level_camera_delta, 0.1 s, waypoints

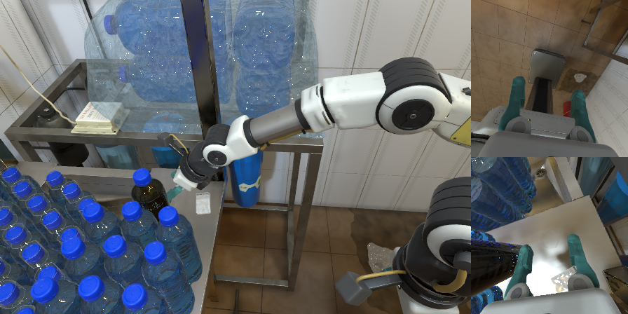R -172 542 458, -65 75 13, 19 0 98, 55. L 189 429 146, 0 100 0, 11 0 99, 72. Camera 611, -4 70 71, 100 5 0

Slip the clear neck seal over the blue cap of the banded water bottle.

R488512502500500500500 L500500500
